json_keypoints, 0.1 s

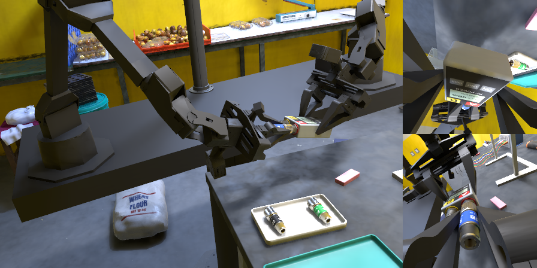R 377 -59 928, 0 94 -33, 98 -7 -21, 20. L 364 23 913, 1 -74 -67, 100 1 1, 54. Camera 900 -416 1245, -84 30 -45, 38 92 -10
{"right": {"points": [377.6, -171.9, 967.5, 357.9, -57.3, 931.8, 396.9, -60.1, 923.6]}, "left": {"points": [362.4, 111.5, 994.0, 401.0, 22.9, 913.7, 326.6, 22.2, 913.2]}}

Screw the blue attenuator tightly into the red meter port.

{"right": {"points": [377.0, -171.5, 967.7, 364.0, -55.4, 936.2, 388.5, -60.9, 920.0]}, "left": {"points": [362.4, 111.4, 994.1, 396.0, 22.8, 913.8, 331.6, 22.2, 913.3]}}
